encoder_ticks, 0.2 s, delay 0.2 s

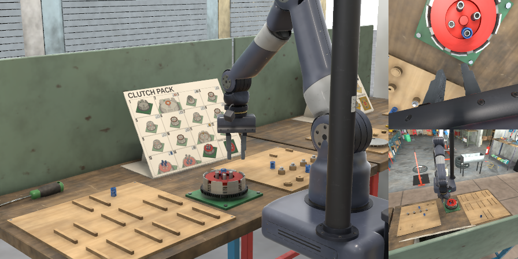R joints 0 29 103 0 48 37, 441 0 964, 0 1 -100, 61 79 0, 29. Torso joints 546. Base. Camera -756 1048 1422, 78 -58 -23, -60 -80 -2
2051,2378,3220,2053,2594,2470,29,546,0,0,2048

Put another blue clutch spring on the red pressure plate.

2199,2422,3143,2049,2627,2325,29,546,0,0,2048
